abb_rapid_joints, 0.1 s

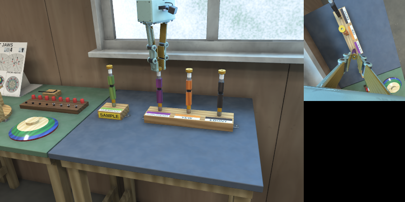R joints 16 38 93 0 49 -164, 820 -220 236, 0 0 -100, 52 85 0, 25. Torso joints 156. Base. Camera 562 721 515, 27 -87 -41, -96 -28 -5
MoveAbsJ [15.7,38.0,92.9,0.3,49.2,-164.3], vmax, fine, tool0;
g_MoveTo 24.7;
Set_torso [155.7];
Set_base [0.0,0.0,0.0];

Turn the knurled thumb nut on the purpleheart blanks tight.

MoveAbsJ [15.7,38.0,92.9,0.3,49.1,-160.1], vmax, fine, tool0;
g_MoveTo 17.3;
Set_base [0.1,0.0,0.0];
